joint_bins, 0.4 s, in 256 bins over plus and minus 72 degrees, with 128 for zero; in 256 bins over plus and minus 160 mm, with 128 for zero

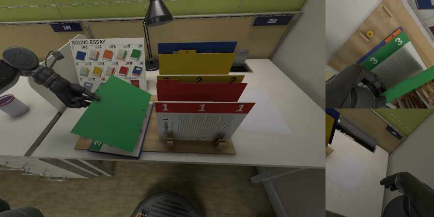R joints 36 105 18 98 105 -93 12, 369 -477 385, 0 0 -100, 100 0 0, 96, tips 15 -12 123, 21 106 124, 4 106 125, -13 107 122, -28 104 102. L joints 116 87 -99 98 127 -86 106, 425 356 175, 7 -96 -28, 2 -28 96, 0, tips 14 -40 124, 23 -51 124, 5 -53 124, -10 -43 56, -22 -42 51. Torso joints 172. Base. Head 13 40. Camera 163 19 498, 62 17 -76, 22 -98 -4

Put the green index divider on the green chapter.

128 128 128 128 128 128 128 255 128 128 128 128 128 128 128 128 128 128 128 128 128 128 128 124 129 126 127 131 133 122 0 128 128 128 128 128 128 128 128 128 128 128 128 128 128 128 128 128 128 128 128 128
